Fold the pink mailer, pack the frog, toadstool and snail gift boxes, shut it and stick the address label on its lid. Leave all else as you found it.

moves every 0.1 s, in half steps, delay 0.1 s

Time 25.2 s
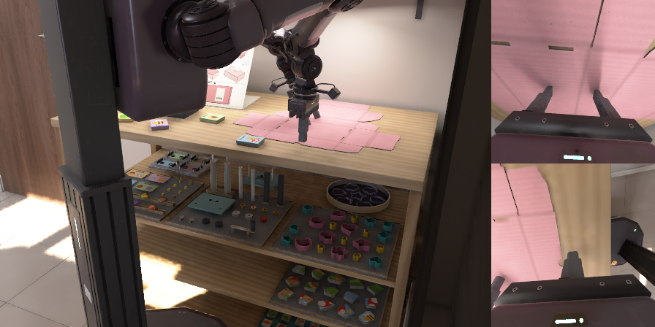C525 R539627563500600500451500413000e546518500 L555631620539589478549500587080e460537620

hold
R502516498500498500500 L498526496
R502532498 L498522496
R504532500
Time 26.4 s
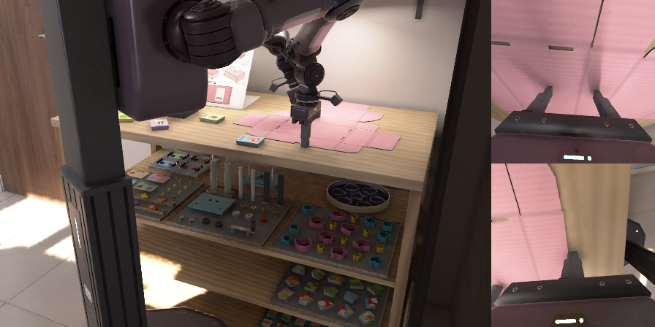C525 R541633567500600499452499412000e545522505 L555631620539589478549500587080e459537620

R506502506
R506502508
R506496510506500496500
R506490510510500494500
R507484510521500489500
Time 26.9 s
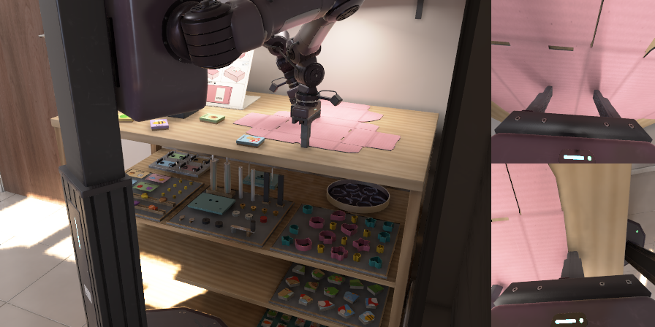C525 R542633567501600500452501412000e545522504 L555631620539589478549500587080e459537620

R506482510529500485500e516480459
R505478512533500484500e516482455
R505474516533500484500e520498451
R507470520531500483500e522510451
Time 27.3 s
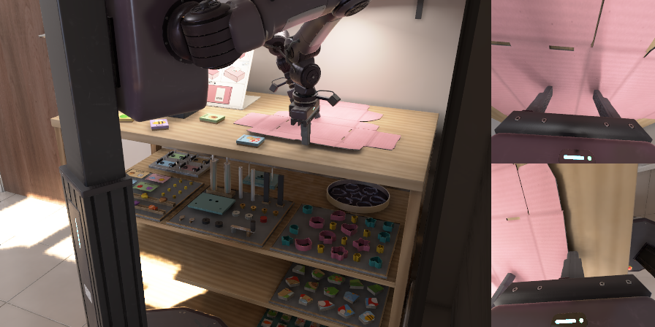C525 R542629568511598519453522414000e549519494 L555631621539589479548500587079e459537620

R509468522527500487500
R505472518514500495500
R500478506500500502500
R491492488486500509500
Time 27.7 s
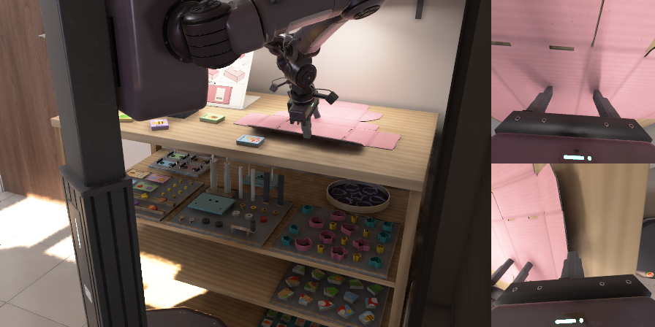C525 R543624570517594531455535418000e551519489 L555631621539590479548500588079e459537620

R481512469475500513500
R483536471473500515500
R493548484475500515500
R500536498482500509500
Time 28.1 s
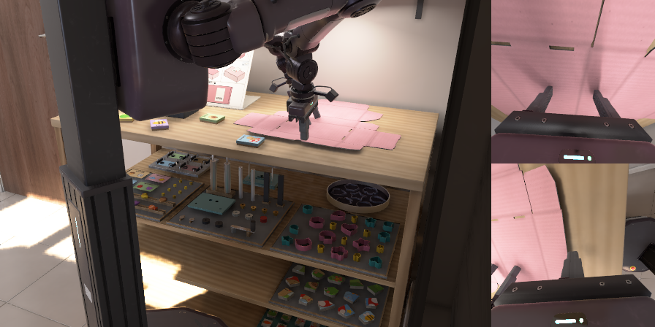C525 R540629565508599514453516413000e549522495 L555631621539589479548500588079e459537620

R504514508
R507502512506500496500
R509498512516500493500
R508496508518500491500
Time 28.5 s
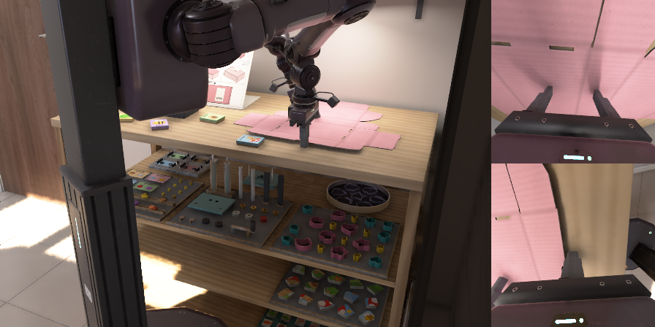C525 R541632567507599512453514413000e549524497 L555631621539589478548500588079e459537620

R504494504518500491500
R502494504518500491500e507496478
R504492504518500491500
R506486506523500487500
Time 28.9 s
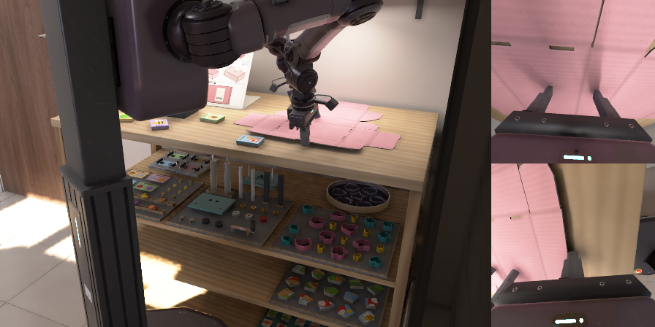C525 R542631568514596525454529416000e551523491 L555631621539589479548500588079e459537620

R507482510525500485500
R509478514518502491500
R511474519510500496500
R515472523506498500500
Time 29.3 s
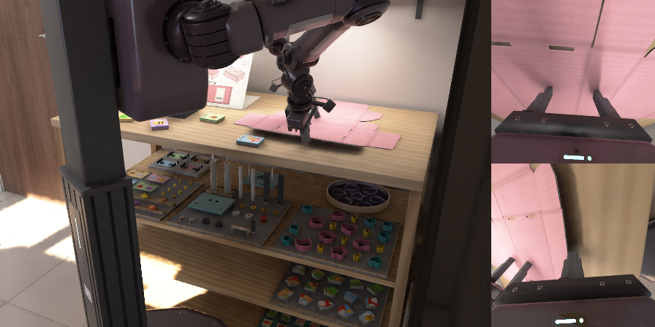C525 R543627570521590539457544421000e552522486 L555631621539589479548500588079e459537620

R519474529506498504500
R524476533508496508500e500494492
R528482537509494512500
R530486536509492514500
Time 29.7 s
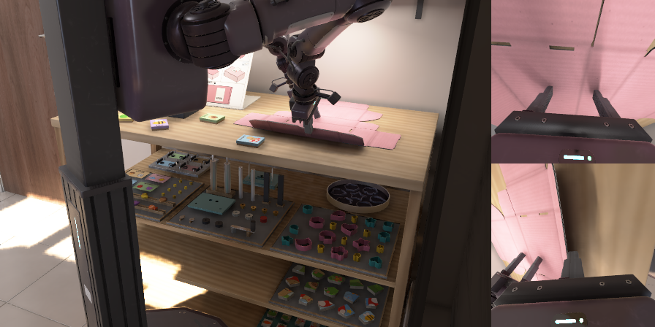C525 R546622575515589543458545422000e553521483 L555631621539589479548500588079e459537620

R528488535509492514500
R530494536511492515500
R532502538511492515500
R534510538513492515500
